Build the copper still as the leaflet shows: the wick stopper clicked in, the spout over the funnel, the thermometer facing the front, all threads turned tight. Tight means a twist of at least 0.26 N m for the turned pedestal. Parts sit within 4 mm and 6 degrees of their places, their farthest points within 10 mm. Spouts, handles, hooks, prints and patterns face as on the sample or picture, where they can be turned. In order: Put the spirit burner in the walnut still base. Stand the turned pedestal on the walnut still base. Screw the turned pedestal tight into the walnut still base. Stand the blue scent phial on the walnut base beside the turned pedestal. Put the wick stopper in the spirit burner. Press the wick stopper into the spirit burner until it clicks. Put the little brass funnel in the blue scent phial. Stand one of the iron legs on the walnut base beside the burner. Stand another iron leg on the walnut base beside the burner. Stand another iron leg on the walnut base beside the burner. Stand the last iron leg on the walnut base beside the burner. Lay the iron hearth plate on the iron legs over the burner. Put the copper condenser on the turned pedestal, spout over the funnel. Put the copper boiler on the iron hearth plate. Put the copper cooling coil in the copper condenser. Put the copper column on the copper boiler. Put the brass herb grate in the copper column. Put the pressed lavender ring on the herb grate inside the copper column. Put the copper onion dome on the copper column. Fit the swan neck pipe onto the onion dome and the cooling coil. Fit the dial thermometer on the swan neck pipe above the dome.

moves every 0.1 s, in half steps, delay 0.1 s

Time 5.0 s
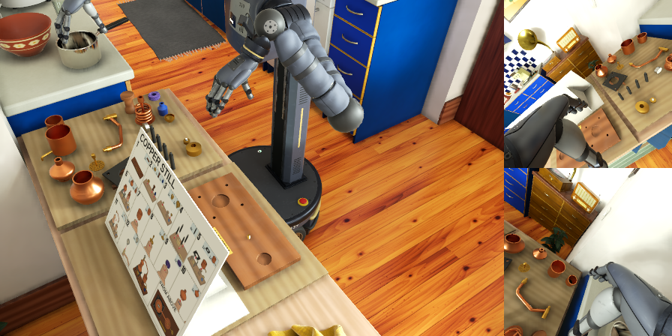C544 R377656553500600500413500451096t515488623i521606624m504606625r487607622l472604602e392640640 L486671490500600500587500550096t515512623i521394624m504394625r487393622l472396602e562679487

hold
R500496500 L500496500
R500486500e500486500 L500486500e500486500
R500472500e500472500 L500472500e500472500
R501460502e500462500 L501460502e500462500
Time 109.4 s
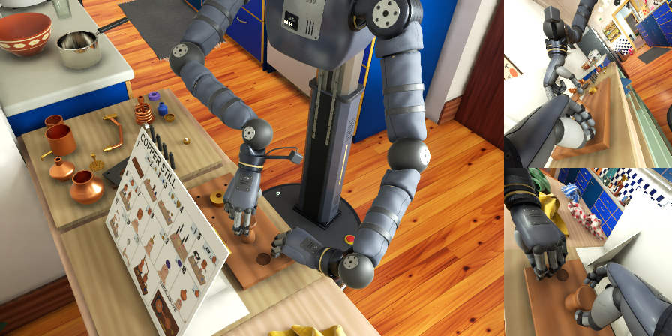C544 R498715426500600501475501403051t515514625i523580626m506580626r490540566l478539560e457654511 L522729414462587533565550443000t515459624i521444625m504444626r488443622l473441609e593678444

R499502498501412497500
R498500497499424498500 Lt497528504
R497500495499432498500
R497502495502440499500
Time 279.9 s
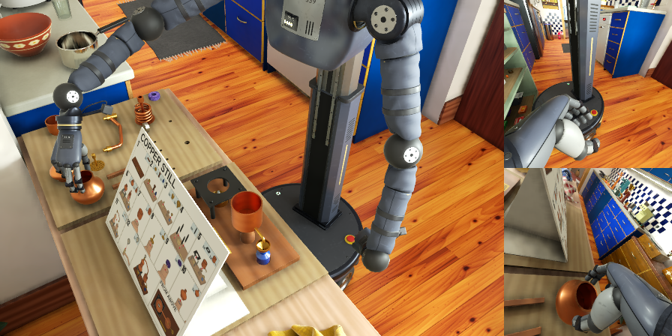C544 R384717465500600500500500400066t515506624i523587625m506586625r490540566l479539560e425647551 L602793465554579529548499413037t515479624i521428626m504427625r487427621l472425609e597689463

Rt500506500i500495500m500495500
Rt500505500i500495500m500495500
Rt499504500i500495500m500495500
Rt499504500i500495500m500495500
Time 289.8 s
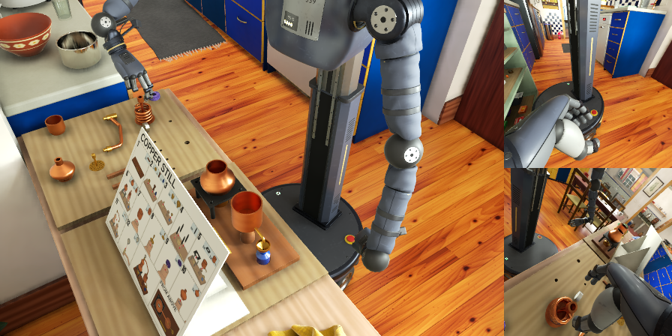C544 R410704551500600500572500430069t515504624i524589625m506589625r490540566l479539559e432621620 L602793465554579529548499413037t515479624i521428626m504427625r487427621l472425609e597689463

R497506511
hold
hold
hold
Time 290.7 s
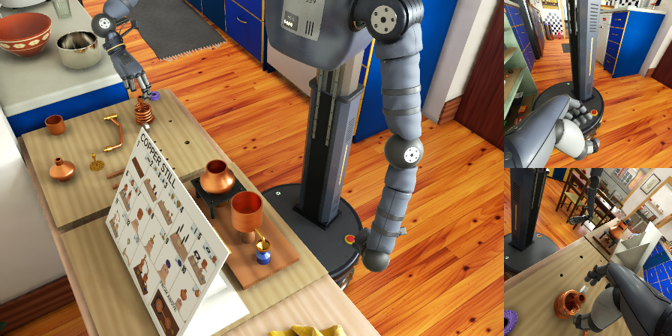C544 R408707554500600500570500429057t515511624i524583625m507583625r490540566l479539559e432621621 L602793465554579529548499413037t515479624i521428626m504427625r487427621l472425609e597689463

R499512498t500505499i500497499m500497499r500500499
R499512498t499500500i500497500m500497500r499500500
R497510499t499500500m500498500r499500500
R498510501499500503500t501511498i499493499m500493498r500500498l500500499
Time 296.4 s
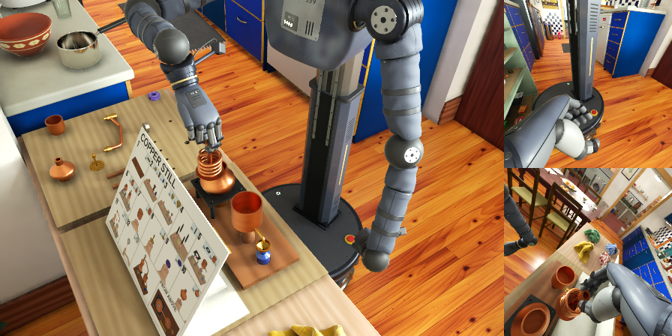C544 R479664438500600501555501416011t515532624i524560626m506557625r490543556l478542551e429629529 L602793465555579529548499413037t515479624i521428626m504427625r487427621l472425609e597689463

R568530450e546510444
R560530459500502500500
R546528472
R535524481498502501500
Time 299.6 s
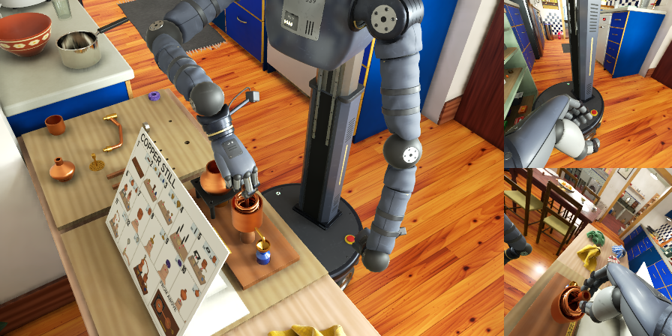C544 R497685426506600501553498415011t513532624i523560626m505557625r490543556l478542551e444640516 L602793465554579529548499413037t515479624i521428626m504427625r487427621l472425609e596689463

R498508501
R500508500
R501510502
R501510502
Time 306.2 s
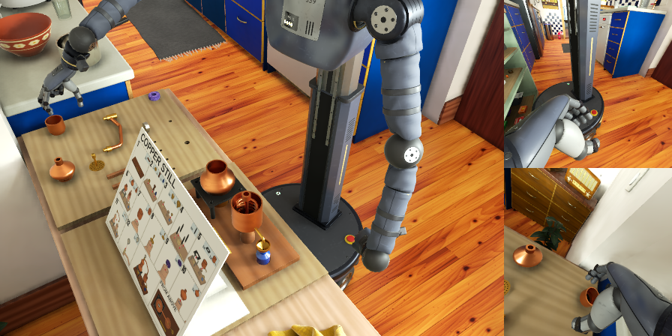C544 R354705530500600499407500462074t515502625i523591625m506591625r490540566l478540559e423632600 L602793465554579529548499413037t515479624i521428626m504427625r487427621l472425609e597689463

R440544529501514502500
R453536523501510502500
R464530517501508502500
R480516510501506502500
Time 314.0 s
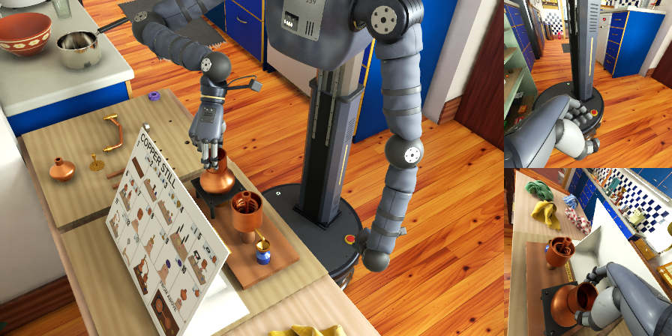C544 R477691458501600500478500403049t515513624i524577626m506577625r490543555l478542551e428647543 L602793465554579529548499413037t515479624i521428626m504427625r487427621l472425609e597689463

R498512501
R498510501
R498510501
R498514504
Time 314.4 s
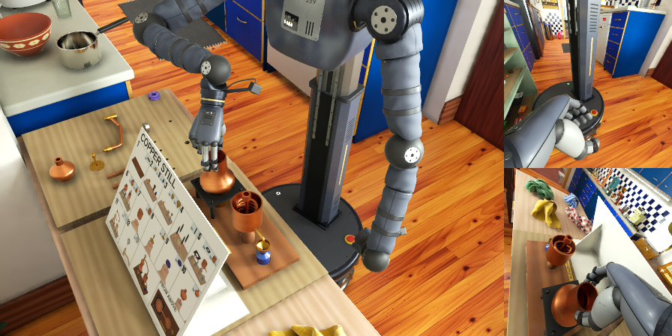C544 R477693458501600500478500403049t515513624i524577626m506577625r490543555l478542551e428648543 L602793465554579529548499413037t515479624i521428626m504427625r487427621l472425609e597689463

R498514504
R500500500t502518498m499491498
hold
hold
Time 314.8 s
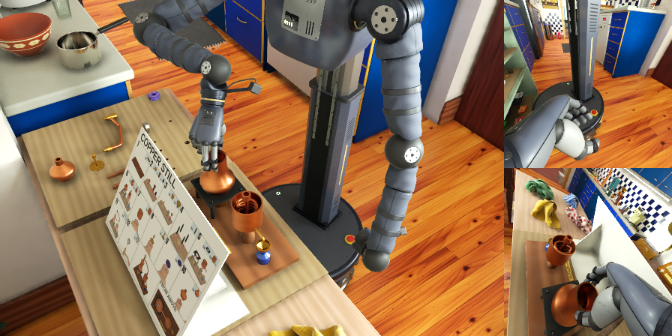C544 R477693458501600500478500403049t515513624i524577626m506577625r490543555l478542551e428648543 L602793465554579529548499413037t515479624i521428626m504427625r487427621l472425609e597689463

hold
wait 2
Rt501512499i500494499m500494499
Rt500503500i500499500m500499500
Rt500499500i500501500m500501500
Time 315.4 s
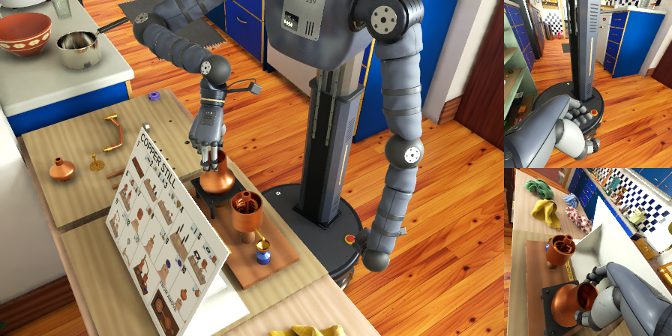C544 R477693458501600500478500403051t515512625i524578626m506578625r490543555l478542551e428648543 L602793465554579529548499413037t515479624i521428626m504427625r487427621l472425609e597689463

Rt500498500i500502500m500502500
Rt500497500i500503500m500503500
Rt500495500i500506500m500506500r500499501l500500501
Rt500493500i500510500m500510500r500498504l500499504
Ri500508500l501497504
Rt500497500r500498506l500499504
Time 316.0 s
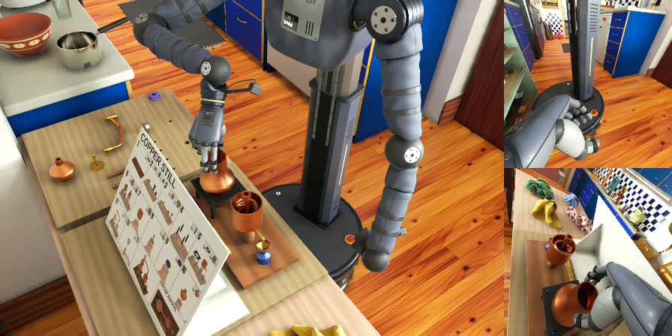C544 R477693458501600500478500403063t515507625i524585626m506585625r490542557l478541552e428648543 L602793465554579529548499413037t515479624i521428626m504427625r487427621l472425609e597689463

Ri500501500m501501500r500500504l500500503
Rr500500504l500500503
Rr500500502
R500492500t500501500r500500502l501500502
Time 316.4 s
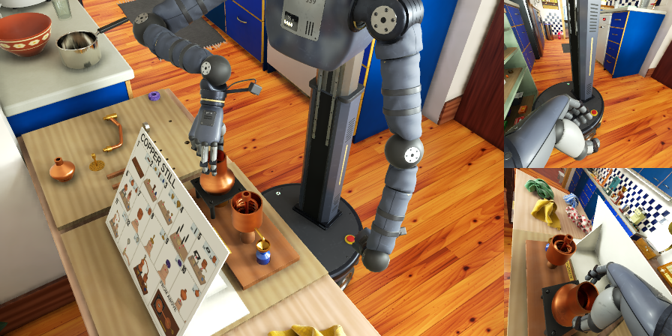C544 R477693458501600500478500403070t515504625i524589626m506589625r490541563l478540557e428648543 L602793465554579529548499413037t515479624i521428626m504427625r487427621l472425609e597689463

R500472500r500500502
R499454505
R487454517500504500500l500499501
R471462534500508500500
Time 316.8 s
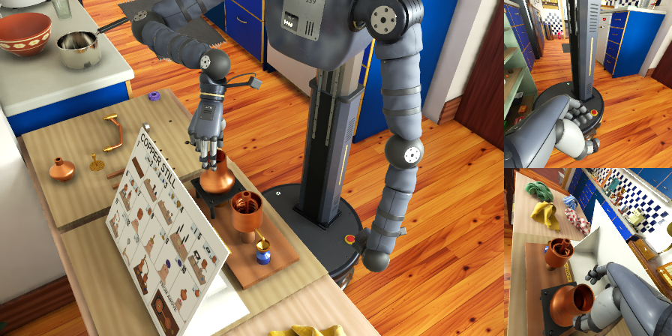C544 R477687458501600500478500403070t515504625i524589626m507589625r490541565l479540559e427646543 L602793465555579529548499413037t515479624i521428626m504427625r487427621l472425609e597689463

R448478553500512500500
R427496565500514500500e471484587
R416512567503516501500e474486597
R413520561503516501500e482486597
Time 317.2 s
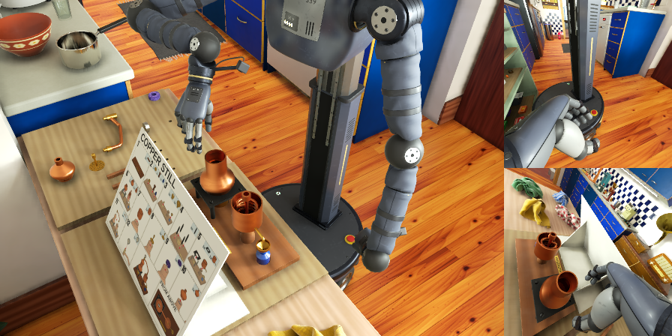C544 R467682468501600499470500405070t515504625i524589626m507589625r490541566l478539560e422642555 L602793465554579529549499413037t515479624i521428626m504427625r487427621l472425609e597689463

R411526554500516500500e491490594
R409532547500518500500e496490586
R409536543500518500500e500488574
R407538540501518502500
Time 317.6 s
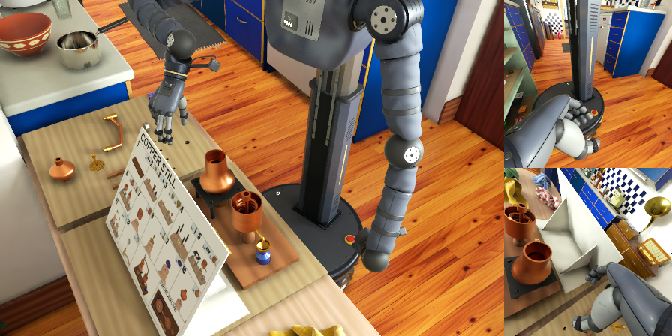C544 R447688481501600500458500409070t515504625i524589626m507589625r490541566l478539560e420639576 L602793465554579529548499413037t515479624i521428626m504427625r487427621l472425609e597689463

R407540535501518502500
R406540531500518500500
R404542527500518500500
R405544524501516502500
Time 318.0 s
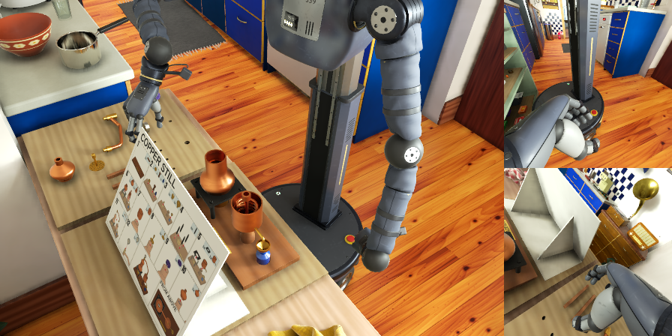C544 R427696489501600500446500416070t515504625i524589626m507589625r490541566l478539560e421638588 L602793465554579529548499413037t515479624i521428626m504427625r487427621l472425609e597689463

R404544523499516503500
R405544520498514501500
R405542517500514500500e499500494
R409540512500514500500
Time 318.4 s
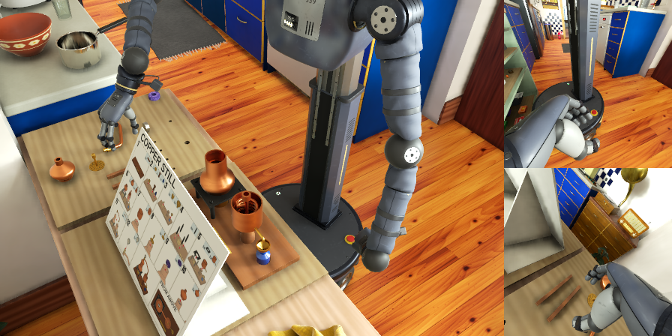C544 R406706494500600500436500423070t515504625i524589626m507589625r490541566l478539560e422639591 L602793465554579529548499413037t515479624i521428626m504427625r487427621l472425609e597689463

R417536510501510502500
R430532507501508502500
R442526505498506501500
R457518502498504501500
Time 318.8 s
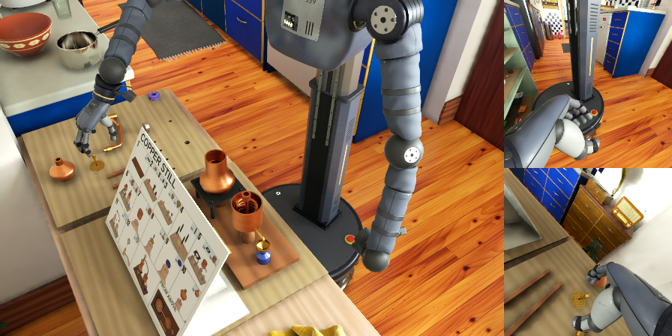C544 R387714496500600501430501428070t515504625i524589626m507589625r490541566l478539560e421640588 L602793465554579529548499413037t515479624i521428626m504427625r487427621l472425609e597689463

R478508502
hold
hold
hold
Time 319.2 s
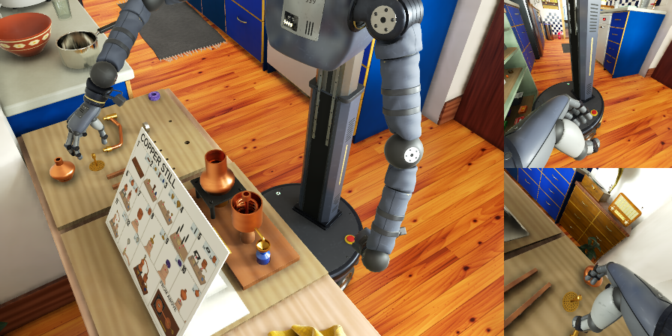C544 R381717496500600500429500430070t515504625i524589626m507589625r490541566l478539560e421641586 L602793465555579529548499413037t515479624i521428626m504427625r487427621l472425609e597689463

hold
R498504501t500501500m500498500
R498508501t500509500i500491500m500490500
R500510500t500511500i500489500m500488500
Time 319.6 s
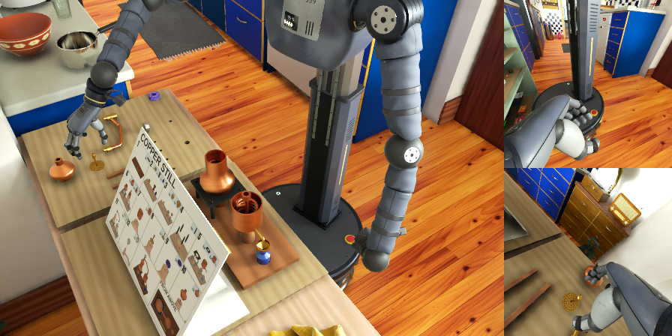C544 R381717496500600500429500430068t515505625i524589626m507588625r490541566l478539560e421641586 L602793465554579529548499413037t515479624i521428626m504427625r487427621l472425609e597689463

R500510500t500511500i500490500m500488500
R500508500t500510500i500488500m500488500
R500508500t500509500i500488500m500495500
R500510500t500509500i500494500m500495500
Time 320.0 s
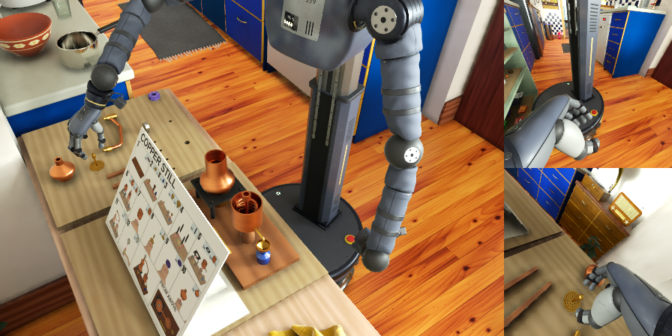C544 R381719496500600500429500429039t515519625i524574626m507572625r490541566l478539560e422642585 L602793465554579529548499413037t515479624i521428626m504427625r487427621l472425609e597689463

R500510500t500503500i500496500m500496500
R500508500m500499500
R498508501t500505499i500496499m500497499
R498508501t500503500i500499500m500499500
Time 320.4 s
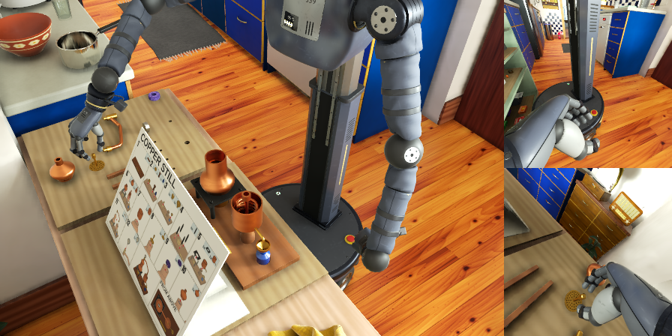C544 R381721496500600500429500429029t515524625i524568626m507569625r490541566l478539560e422643585 L602793465554579529548499413037t515479624i521428626m504427625r487427621l472425609e597689463

R500508500
R500508500i500501500
R500508500
hold
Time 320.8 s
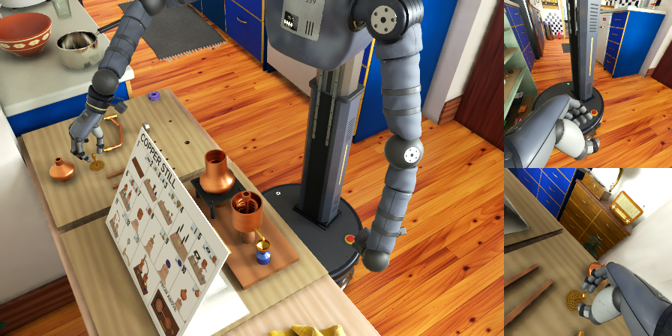C544 R381723496500600500429500430025t515527625i524567625m507567625r490541566l478539560e422644584 L602793465554579529548499413037t515479624i521428626m504427625r487427621l472425609e597689463

R502502499
hold
hold
Rt500505500i500496500m500495500
Rt500506500i500495500
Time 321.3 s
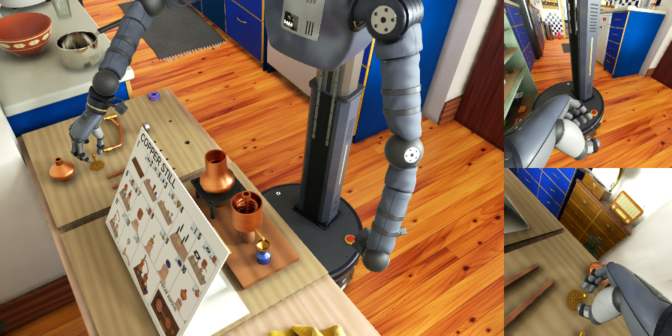C544 R381724496500600500429500430025t515527625i524567625m507567625r490541566l478539560e422644584 L602793465554579529548499413037t515479624i521428626m504427625r487427621l472425609e597689463

Rt500506500i500495500m500494500
Rt500506500i500495500m500494500
Rt500505500i500495500m500494500
Rt500505500i500495500m500494500
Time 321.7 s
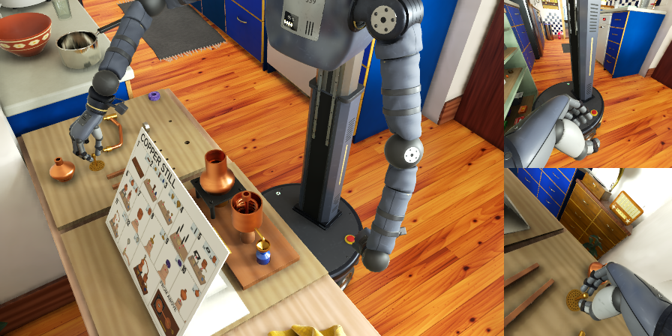C544 R381724496500600500429500430010t515535625i524560625m507559626r490541566l478539560e422644584 L602793465554579529548499413037t515479624i521428626m504427625r487427621l472425609e597689463

Rt500506500i500495500m500494500
Rt500501500i500499500m500494500
Rt500505498i499498499m499498498
Rt501511496i499496498m499497497r500500498l501501498
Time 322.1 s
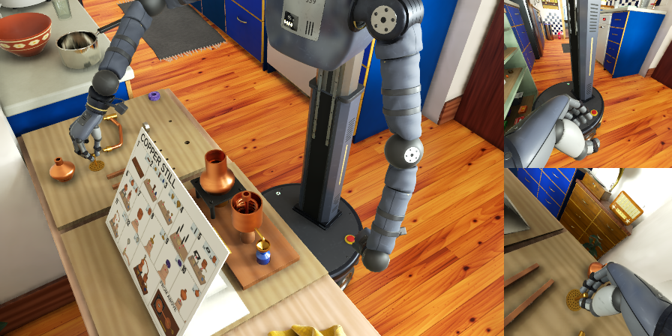C544 R381723496500600500429500430005t515536626i524557626m507554627r490541566l478539560e422644584 L602793465554579529548499413037t515479624i521428626m504427625r487427621l472425609e597689463

R501498502i499495498r500500497
R503482501t501511496m500496498l501501497
R510462501500496500500t501510497i499494498r500500497
R532448502500486500500m500495498r500500497l500500498
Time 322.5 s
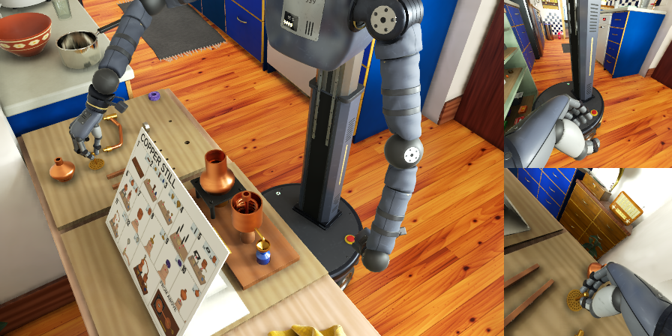C544 R382721496500600500429500429003t515538624i524557625m506555625r490541563l479540557e422644585 L602793465555579529548499413037t515479624i521428626m504427625r487427621l472425609e597689463

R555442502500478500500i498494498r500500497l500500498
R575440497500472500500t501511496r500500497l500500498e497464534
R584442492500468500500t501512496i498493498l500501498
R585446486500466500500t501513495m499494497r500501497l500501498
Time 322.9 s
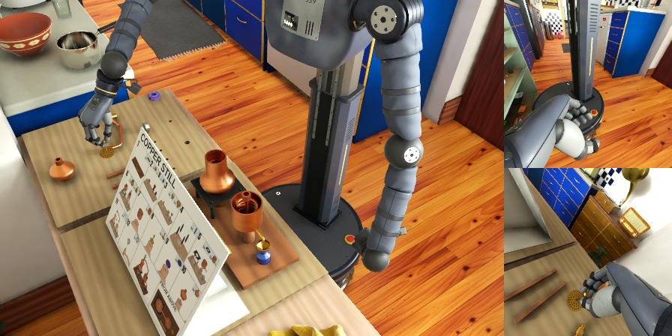C544 R395709496499600500443500418002t515538624i524557625m506554625r490541559l479540554e421637591 L602793465555579529548499413037t515479624i521428626m504427625r487427621l472425609e597689463

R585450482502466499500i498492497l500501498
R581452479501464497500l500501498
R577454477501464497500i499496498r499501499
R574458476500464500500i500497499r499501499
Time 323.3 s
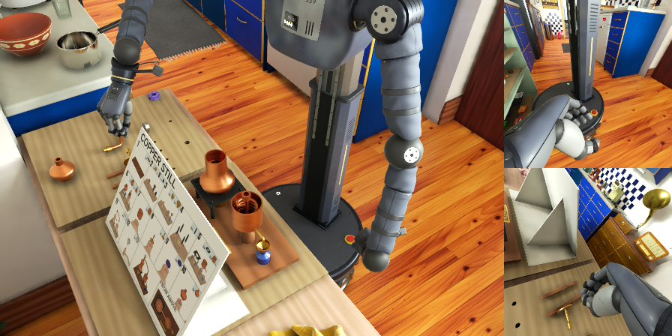C544 R413698492500600500466500406000t515544622i523553624m505551624r490542557l478542552e421633594 L602793465554579529548499413037t515479624i521428626m504427625r487427621l472425609e597689463

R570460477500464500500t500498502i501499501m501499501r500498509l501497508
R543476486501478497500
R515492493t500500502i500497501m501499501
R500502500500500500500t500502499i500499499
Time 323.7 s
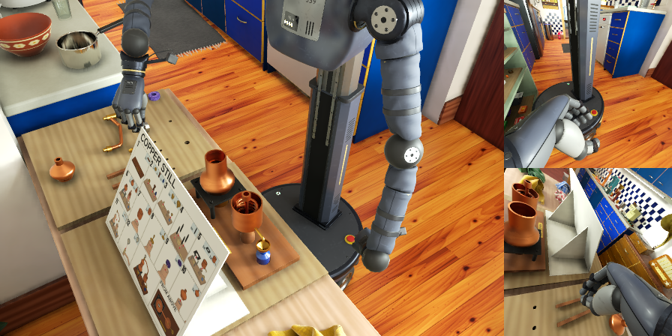C544 R424691488500600500486500401000t515542624i524553625m506551625r490540565l479539559e420632591 L602793465554579529548499413037t515479624i521428626m504427625r487427621l472425609e597689463

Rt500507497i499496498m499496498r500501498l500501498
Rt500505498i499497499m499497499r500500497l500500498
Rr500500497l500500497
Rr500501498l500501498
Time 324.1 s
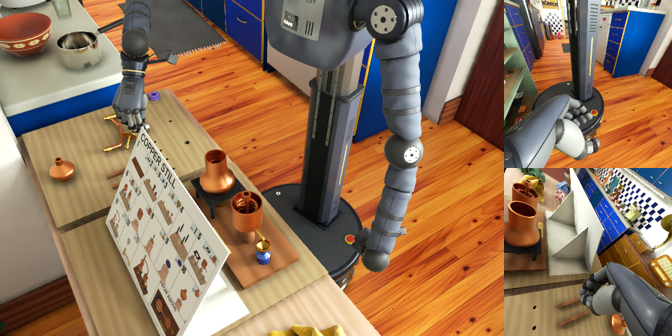C544 R424691488500600500486500401000t515543624i523552625m506551625r490540563l479539557e420632591 L602793465554579529548499413037t515479624i521428626m504427625r487427621l472425609e597689463

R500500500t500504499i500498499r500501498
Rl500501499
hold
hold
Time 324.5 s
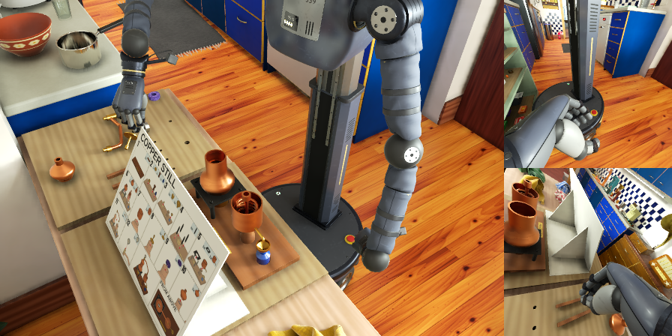C544 R424691488500600500485500401000t515543624i524552625m506550625r490541561l478540555e420632591 L602793465555579529548499413037t515479624i521428626m504427625r487427621l472425609e597689463

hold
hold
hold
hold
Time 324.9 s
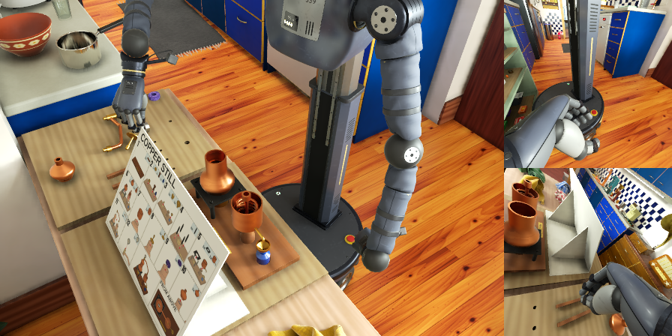C544 R424691488500600500485500401000t515543624i524552625m506550625r490541561l478540555e420632591 L602793465554579529548499413037t515479624i521428626m504427625r487427621l472425609e597689463

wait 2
Rt500503499i499500500
Rt500494502i502511503m500496497
Rt499474504i500527504m499487478r500500501
Rt499463502i496540501m499488461r500500502l501500501
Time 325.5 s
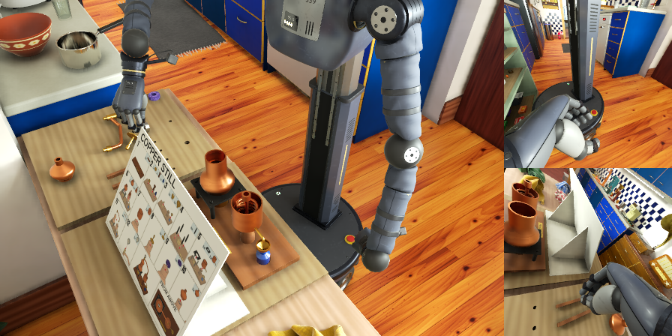C544 R424691488500600500485500401000t516541625i524555626m506550625r490541561l478540555e420632591 L602793465554579529548499413037t515479624i521428626m504427625r487427621l472425609e597689463

Rt500459498i492538497m501498458l500500502
Rt501472496i494526495m501504476r500500502l500500503
Rt500481496i494514496m501504491r500500502l500500502
Rt500490497i497506498m500502497r500500502
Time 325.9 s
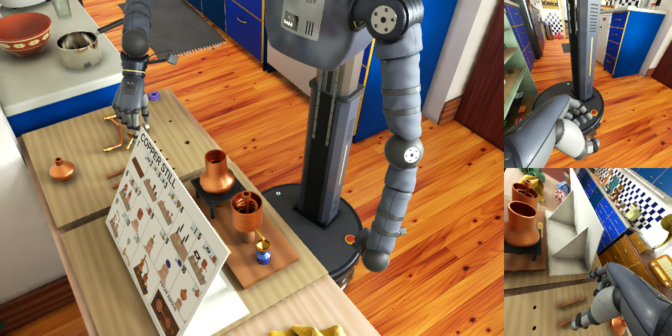C544 R424691488500600500485500401058t515498626i518600626m506541579r490541563l478540557e420632591 L602793465554579529548499413037t515479624i521428626m504427625r487427621l472425609e597689463

Rm500502497r500500502l500499501
R497492499501504502500t500509501i499493502
R490476499500518504500t500516501i500489501
R482462497500530507500t500515501i500489501l501500501
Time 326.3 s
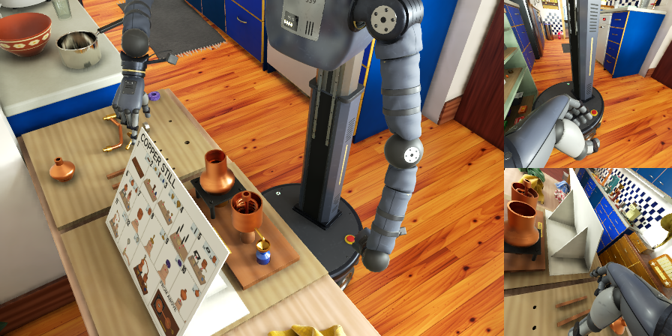C544 R424691488499600501484500401068t515491623i515604624m506543575r490541566l478539559e420632591 L602793465554579529548499413037t515479624i521428626m504427625r487427621l472425609e597689463

R477458500501536509500t500511500i500489500
R475462506502536508500t500513500i500488500
R474472511504536507500t500514500i500488500
R471480513504536507500t500512500i500489500
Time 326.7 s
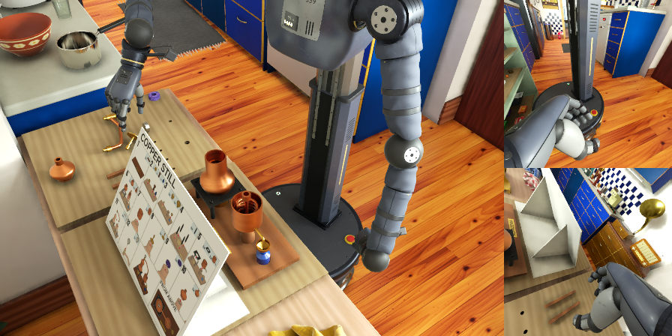C544 R419683489494600502460500408041t515509625i515587626m506543575r490541566l479539560e419630590 L602793465554579529548499413037t515479624i521428626m504427625r487427621l472425609e597689463

R469488519504534507500t500510500i500488500
R470494520504534507500t500508500i500488500
R471502522504534507500t500508500i500488500
R474510523506536506500t500502499i500496499m500500499l500500499
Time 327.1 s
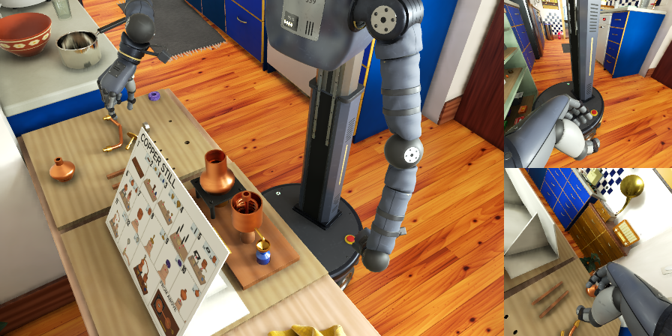C544 R412680493490599507438499422020t515523625i515572626m506543575r490541566l479539560e419630589 L602793465554579529548499413037t515479624i521428626m504427625r487427621l472425609e597689463

R476518522506536506500t500500499i500498500m500501500l500499500
R477522521506534506500t500501500i500497500l500499500e499508482
R479524520508534505500t500506499i500492499m500500499r500500499l500500499e497504476
R481526519508536505500t500500501i500498500m500499500r500499500l500501500
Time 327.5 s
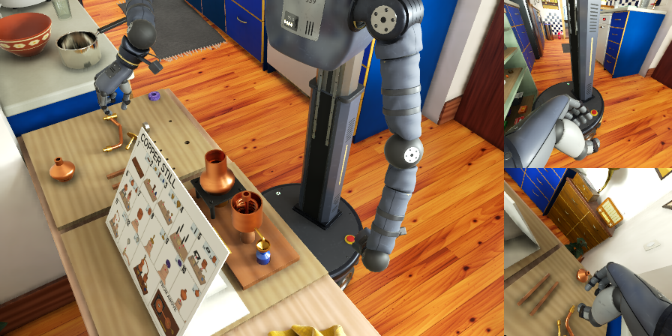C544 R407683498489599513419499441014t515526624i515567626m506544574r490541566l479539560e419632586 L602793465554579529548499413037t515479624i521428626m504427625r487427621l472425609e597689463

R483530515508536505500t500501500i500498500
R483532515507534503500i500503501m500500501l500500501
R486534515508534502500t500501500
R486534515508536502500
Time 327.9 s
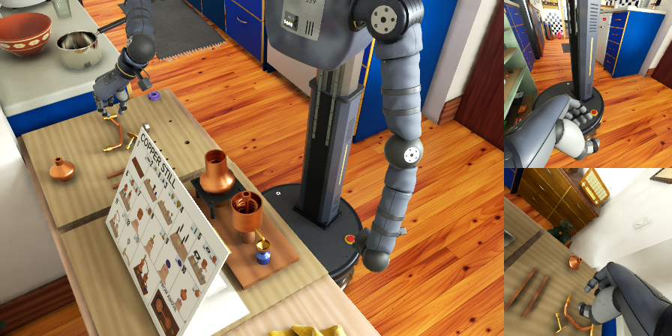C544 R403689502491597521406499465010t515528624i516563625m506543574r490540566l479539560e419635580 L602793465554579529548499413037t515479624i521428626m504427625r487427621l472425609e597689463

R487536513508536502500
R488540512508534502500
R488542512509534499500
R490544511509536499500
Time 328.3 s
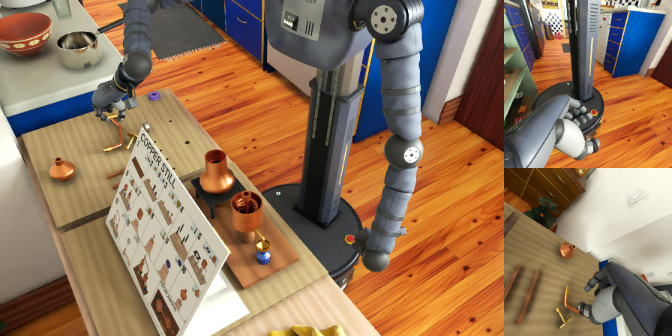C544 R400697505496596529400499491010t515529624i516565626m506543575r490540566l479539560e420640574 L602793465554579529548499413037t515479624i521428626m504427625r487427621l472425609e597689463

R489546509507536500500
R491548508507534500500
R493552509508534498500e512522462
R497558511508534498500e514524466
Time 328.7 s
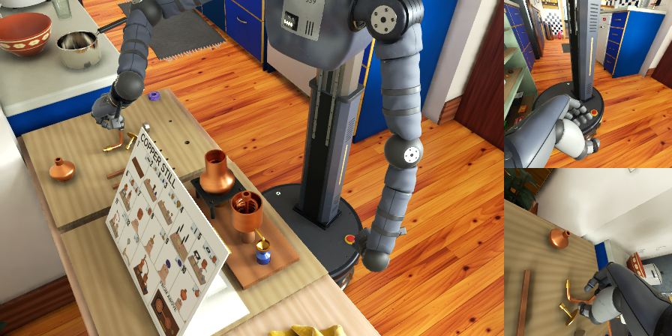C544 R398707507506594534402500518010t515529624i516565626m506543575r490540566l479539560e422646566 L602793465554579529548499413037t515479624i521428626m504427625r487427621l472425609e597689463

R499562514506530499500e516528472
R503560517503522498500
R506552517502510499500
R507540515
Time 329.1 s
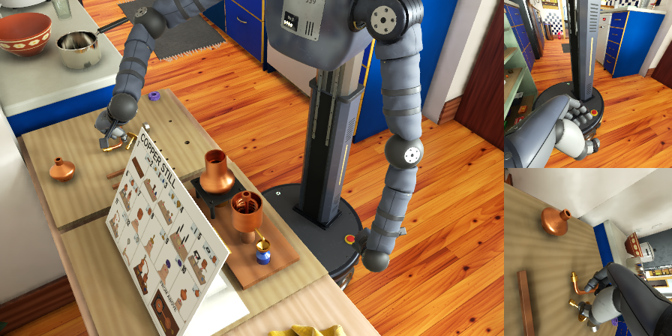C544 R398720510515592536408500539010t515529624i516565626m506543575r490540566l479539560e425652560 L602793465554579529548499413037t515479624i521428626m504427625r487427621l472425609e598689463

R505520509
hold
hold
hold
